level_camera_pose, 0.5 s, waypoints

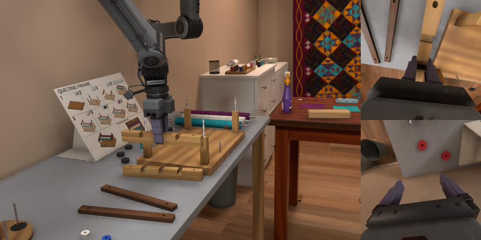R -180 226 1825, 0 100 0, -42 0 -91, 94. L -76 319 1000, 1 100 0, 40 0 92, 24. Base. Camera 1262, -2 26 97, 100 6 0
R455556706500600500458500409094 L481580500501600500540500592024 B500500500

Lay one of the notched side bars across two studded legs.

L489562524502600500543499590000
